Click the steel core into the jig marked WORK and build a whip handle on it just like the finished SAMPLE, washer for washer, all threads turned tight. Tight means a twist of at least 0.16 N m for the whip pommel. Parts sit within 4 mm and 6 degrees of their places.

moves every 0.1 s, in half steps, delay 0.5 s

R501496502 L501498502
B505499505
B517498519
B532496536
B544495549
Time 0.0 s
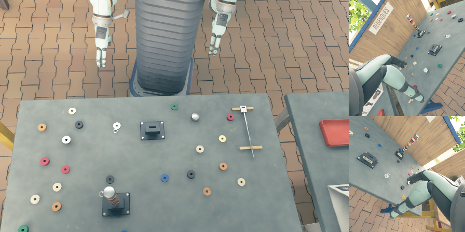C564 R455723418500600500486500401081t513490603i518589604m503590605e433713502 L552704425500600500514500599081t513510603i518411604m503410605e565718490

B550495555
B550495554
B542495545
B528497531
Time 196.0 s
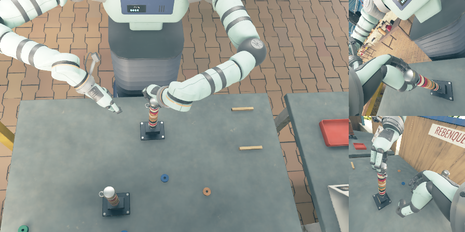C564 R469716364539588526556500417028t513511590i513567592m505537563e374679407 L502718368499600500573501431031t513482604i520438605m505438605e574677394

L502496504501396502500t500502500
L500496504501394502500
L498494505499394503500i500501500
L498494505499394503500t500502500m500501500
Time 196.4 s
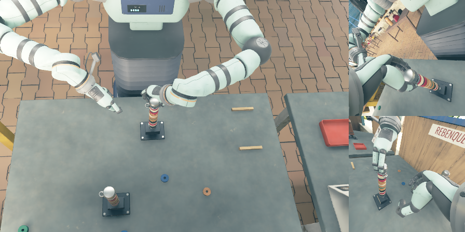C564 R470716364539588526556500417028t513511590i513567592m505537563e374679407 L502718368501600500593499464036t513483604i520434606m505435606e583676398

L498494505499394503500
L496496504499394503500
L497496504498394501500
L497496504498394501500
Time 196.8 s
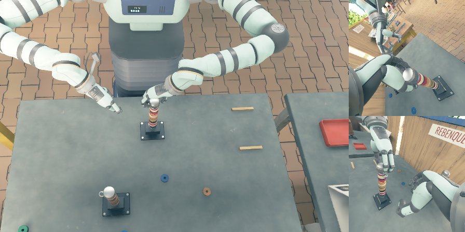C564 R470716364539588526556500417028t513511590i513567592m505537563e374679407 L502719368501600500591499541039t513485604i520433606m505433606e591663403

L497496504498394501500
L497494504497398499500t500498500i500503500m500503500
L499494503497414499500t500497500m500502500
L499496503499436498500t500492499i499504499m500504499
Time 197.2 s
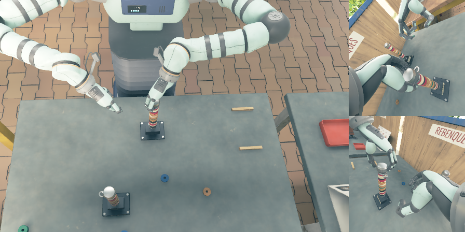C564 R470716364539588526556500417028t513511590i513567592m505537563e374679407 L502718368500600501535499594040t513486604i520434606m505434606e581653400

L502496504500464500500t500499500i500501500m500501500
Lt500496499i500503499m500503499
Lt501492499i500505500m500505499
Lt501489498i499506499
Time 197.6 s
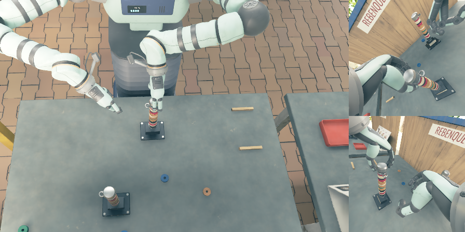C564 R469716364539588526556500417028t513511590i513567592m505537563e374679407 L501718368499600500464499593037t513485604i520436606m505436606e560642398

Lt501489498
L501498502500502500500t501487498i499506499m500506499
L501498502500520500500
L501498502500542500500
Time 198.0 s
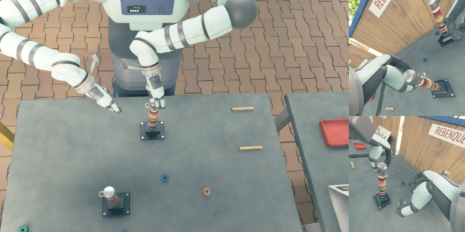C564 R470716364539588526556500417028t513511590i513567592m505537563e374679407 L501718368499600500449499586033t513483604i520438605m505438605e555639398

L504498503500570500500
L504498503500594500500
L504498503499606503500
L504498503499608503500t500490498m500505498
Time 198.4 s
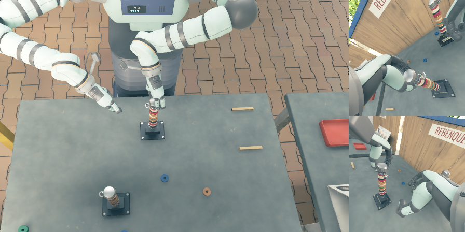C564 R469716364539588526556500417028t513511590i513567592m505537563e374679407 L501718368500600500455499589031t513482604i520439605m505439605e557640398

L502500504501608502500i500506499
L502500504501606502500t500491498
L504498503499606503500m500505499
L504498503499608503500t500490498i499507499m500506499
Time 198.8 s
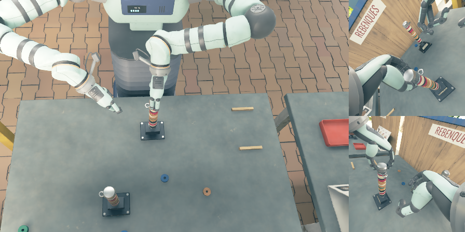C564 R470716364539588526556500417028t513511590i513567592m505537563e374679407 L502718368500600501528499596031t513482604i520438605m505439605e577651399

L503498501501608502500t500490498
L501498502501606502500m500507498
L502498504501606502500
L502498504503606501500
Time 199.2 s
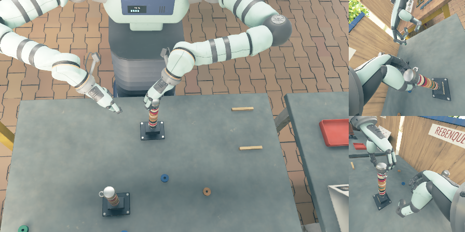C564 R469716364539588526556500417028t513511590i513567592m505537563e374679407 L502718368501600500583499555031t513481604i520438605m505438605e590661403

L502498504503592501500
L502498504500574500500
L504498503500542500500
L504498503499514498500
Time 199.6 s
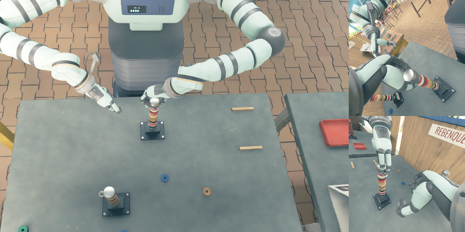C564 R469716364539588526556500417028t513511590i513567592m505537563e374679407 L502718368500600499598500478031t513481604i520437606m505438605e586673399

hold
hold
L504498503500494500500t501492499i500505499m500505499
L504498504500488500500t500497500i500502500m500502500
